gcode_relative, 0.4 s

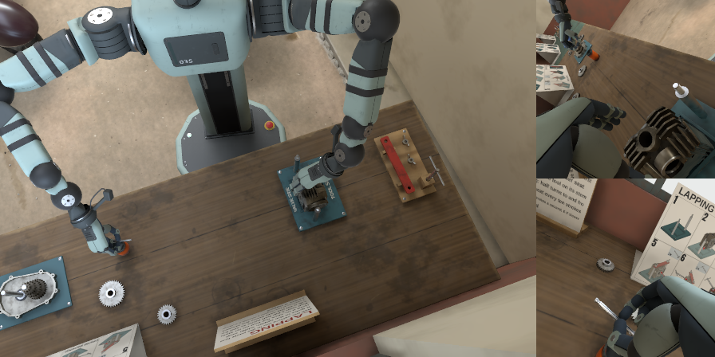R 537 -284 113, 0 37 -93, 100 -2 -1, 0, tips 15 31 90, 16 44 91, 6 36 57, -8 35 51. L 442 252 153, -2 12 -99, -16 98 12, 81, tips 13 11 103, 18 -89 104, 3 -90 105, -10 -90 102. Base. Camera 802 117 1335, -31 2 -95, 12 99 -2

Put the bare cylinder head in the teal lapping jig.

T1 G91 G1 X-0.1 Y-0.3 Z-0.1
T1 M100 (thumb) 0.9 1.0 -1.2
T1 M100 (index) 0.0 -0.7 0.9
T2 G91 G1 X-0.2 Y-0.2 Z20.7
